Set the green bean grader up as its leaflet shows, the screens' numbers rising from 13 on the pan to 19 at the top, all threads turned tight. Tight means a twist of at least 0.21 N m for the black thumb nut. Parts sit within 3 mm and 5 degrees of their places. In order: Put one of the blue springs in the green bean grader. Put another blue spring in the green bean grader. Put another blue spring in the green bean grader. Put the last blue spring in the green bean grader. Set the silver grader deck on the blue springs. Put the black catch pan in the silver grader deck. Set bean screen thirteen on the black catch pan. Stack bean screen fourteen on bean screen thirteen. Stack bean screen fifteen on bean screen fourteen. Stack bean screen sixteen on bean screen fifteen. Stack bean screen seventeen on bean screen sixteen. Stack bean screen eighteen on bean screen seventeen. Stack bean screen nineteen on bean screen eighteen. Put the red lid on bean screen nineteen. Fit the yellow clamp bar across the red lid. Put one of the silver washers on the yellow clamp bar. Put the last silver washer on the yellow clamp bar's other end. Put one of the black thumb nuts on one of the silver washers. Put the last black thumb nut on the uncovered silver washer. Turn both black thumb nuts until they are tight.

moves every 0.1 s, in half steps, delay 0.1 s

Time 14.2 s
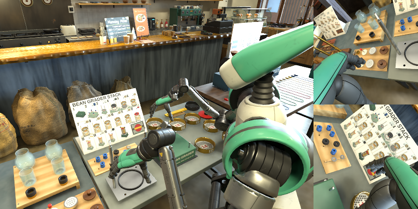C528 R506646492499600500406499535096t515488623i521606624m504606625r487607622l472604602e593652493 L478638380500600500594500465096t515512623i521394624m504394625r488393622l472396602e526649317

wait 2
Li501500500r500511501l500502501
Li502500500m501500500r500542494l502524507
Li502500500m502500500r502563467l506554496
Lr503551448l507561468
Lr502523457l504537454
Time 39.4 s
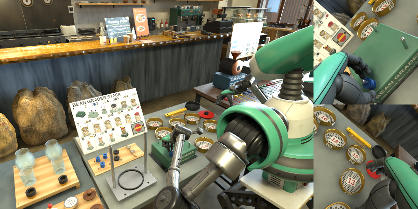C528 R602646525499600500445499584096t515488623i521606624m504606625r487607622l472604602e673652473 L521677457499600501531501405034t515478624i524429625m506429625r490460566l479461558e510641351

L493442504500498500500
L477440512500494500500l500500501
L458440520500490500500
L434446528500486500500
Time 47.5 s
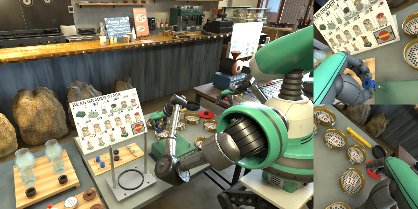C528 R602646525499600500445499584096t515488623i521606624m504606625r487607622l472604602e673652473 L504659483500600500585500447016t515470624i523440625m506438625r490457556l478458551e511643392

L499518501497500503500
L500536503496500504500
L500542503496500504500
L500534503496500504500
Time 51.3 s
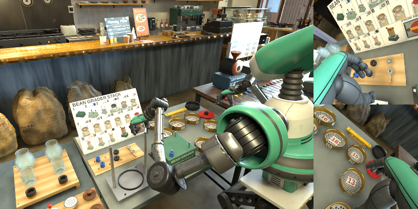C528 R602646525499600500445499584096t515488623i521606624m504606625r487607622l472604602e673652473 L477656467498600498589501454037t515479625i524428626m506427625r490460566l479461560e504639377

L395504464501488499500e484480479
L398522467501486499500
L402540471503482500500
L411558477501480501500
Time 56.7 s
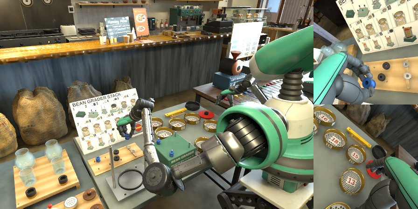C528 R602646525499600500445499584096t515488623i521606624m504606625r487607622l472604602e673652474 L467654464499600500589501454015t515468624i524440626m506437625r490458556l478458551e501635373

L616502527500516497500
L616506527499516499500
L615510523500518500500
L615510520500520500500
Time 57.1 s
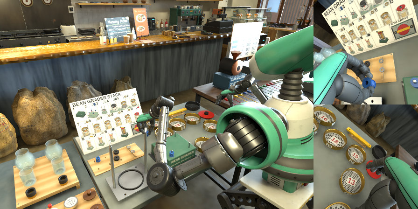C528 R602646525499600500445499584096t515488623i521606624m504606625r487607622l472604602e673652474 L491654469500600500583500445015t515468624i524440626m506437625r490458556l478458551e505640377

L616514516499520499500e520518522
L615514514499518499500e522518527
L615514511499518499500e526520528
L615514511501516499500e531522534
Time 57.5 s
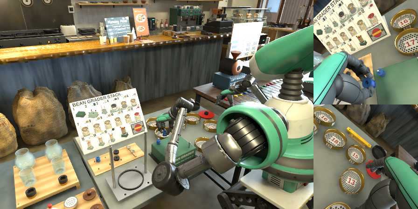C528 R602646525499600500445499584096t515488623i521606624m504606625r487607622l472604602e673652474 L515657473499600500575500434015t515468624i524440626m506437625r490458556l478458551e509644382

L612510511501512499500
L603508509500508500500
L578504506
L550502504499500499500
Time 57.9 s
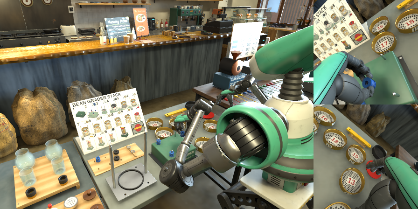C528 R602646525499600500445499584096t515488623i521606624m504606625r487607622l472604602e673652473 L538659475500600500569501427015t515468624i524440626m506437625r490458556l478458551e516649390

L527500501
L511498500
L503498500
hold
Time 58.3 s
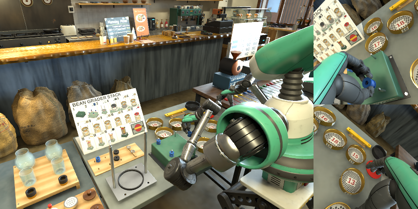C528 R602646525499600500445499584096t515488623i521606624m504606625r487607622l472604602e673652473 L545659475500600500569500427015t515468624i524440626m506437625r490458556l478458551e520650394

hold
L501518496503500500500
L504536493
L503540491504500501500
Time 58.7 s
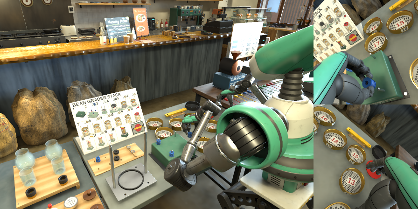C528 R602646525499600500445499584096t515488623i521606624m504606625r487607622l472604602e673652473 L545662475500600501569500427015t515468624i524440626m506437625r490458556l478458551e520650393

L503532494
L500528497
L500526500
L500532500e496500487
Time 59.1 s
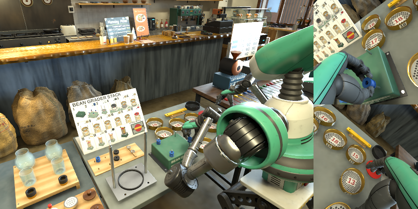C528 R602646525499600500445499584096t515488623i521606624m504606625r487607622l472604602e673652473 L545668474500600502569502428015t515468624i524440626m506437625r490458556l478458551e520652388

L500536500
L499536499
L501534499
L501522499
